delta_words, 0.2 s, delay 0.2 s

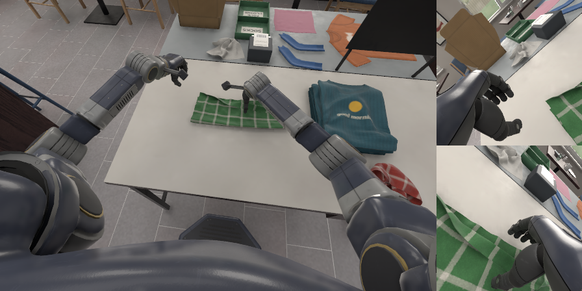R 124 623 550, 0 100 2, 13 -2 99, 83, tips 15 -1 125, 21 96 126, 4 97 125, -13 96 122, -27 95 107. L -147 518 583, 8 97 25, -29 26 -92, 41, tips 15 -19 124, 21 -75 125, 4 -75 125, -12 -76 121, -28 -77 110. Base. Head 8 62. Camera 1461, 0 88 47, 100 0 0

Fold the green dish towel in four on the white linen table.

R right 8 up 5 near 14 tipaway 0 close 12t500503499i500494499m500491500r500494500l500495502 L right 0 open 1t500500500l500500500 B500500500
